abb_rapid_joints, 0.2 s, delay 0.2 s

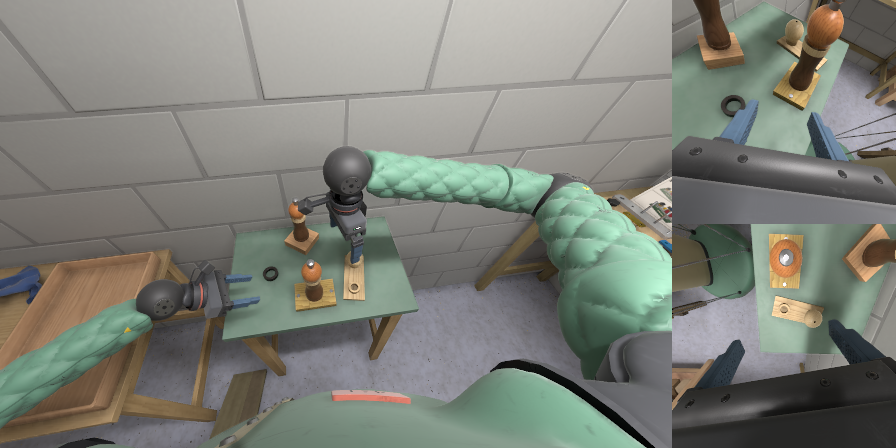R joints 63 42 -72 137 75 -104 166, 495 -86 298, 0 0 -100, 97 26 0, 110. L joints -2 64 -34 134 -108 35 -31, 478 178 141, 28 -77 -57, -94 -34 0, 65. Torso joints 884. Head -9 49. Camera 137 -9 789, 64 -10 -76, -15 -99 0
T_ROB_R: MoveAbsJ [62.8,41.5,-72.1,137.1,75.3,-104.0,165.6], vmax, fine, tool0;
T_ROB_R: g_MoveTo 110.0;
T_ROB_L: MoveAbsJ [-1.6,63.6,-33.7,133.7,-108.3,34.5,-31.1], vmax, fine, tool0;
T_ROB_L: g_MoveTo 65.2;
Set_torso [884.0];
Set_head [-8.8,49.4];

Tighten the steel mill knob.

Stop;
